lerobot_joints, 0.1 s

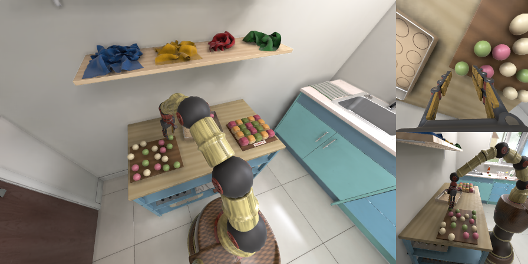R joints -14 35 25 69 3 44 -19, 732 191 937, 10 6 -99, -52 85 0, 56. Torso joints 256. Base. Camera 54 171 1742, 61 -19 -77, -29 -96 0
{"j1.pos": -14.4, "j2.pos": 34.7, "j3.pos": 25.5, "j4.pos": 68.9, "j5.pos": 3.1, "j6.pos": 44.1, "j7.pos": -19.4, "grip.pos": 43, "t1.pos": 255.6, "forward.pos": 0.0, "left.pos": 0.0, "turn_left.pos": 0.0}

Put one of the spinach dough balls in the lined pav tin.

{"j1.pos": -14.4, "j2.pos": 34.9, "j3.pos": 25.6, "j4.pos": 68.9, "j5.pos": 3.1, "j6.pos": 43.8, "j7.pos": -19.4, "grip.pos": 43, "t1.pos": 255.6, "forward.pos": 0.0, "left.pos": 0.0, "turn_left.pos": 0.0}
